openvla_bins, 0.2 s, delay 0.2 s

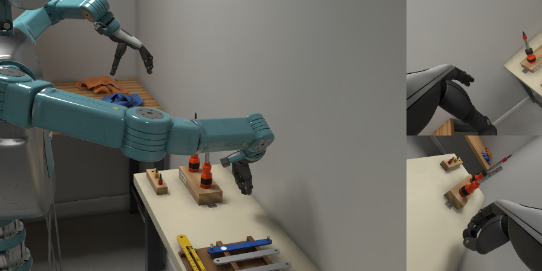R 112 135 1364, 18 90 41, -27 -35 90, 19, tips 15 31 124, 24 65 125, 7 65 124. L -228 -205 1654, -3 93 36, -94 9 -32, 96, tips 15 12 123, 21 -106 124, 4 -106 125. Base. Camera 705, 3 -93 -36

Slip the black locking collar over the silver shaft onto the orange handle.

110 93 136 129 85 110 11 128 128 128 128 128 128 128 128 128 128 128 128 128 128 128 255 128 128 128 128 128 128 128 128 128 128 128 128
